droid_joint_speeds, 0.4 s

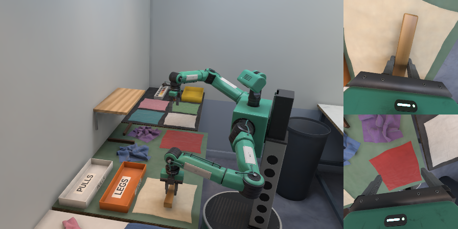R joints 113 14 -91 83 -69 97 -110, 578 13 1036, 0 0 -100, 0 -100 0, 110. L joints 108 111 -101 111 86 -98 -76, 323 648 844, 0 0 -100, -97 -23 0, 33. Torso joints 485. Base. Camera -82 1708 1754, 34 -85 -39, -92 -39 5

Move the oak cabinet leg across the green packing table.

[0.00, 0.00, 0.00, 0.01, 0.00, -0.01, 0.00, 0.00, 0.07, 0.02, -0.19, -0.01, -0.07, 0.11, -0.02, 0.74, 0.004, 0.000, 0.000, 0.000]
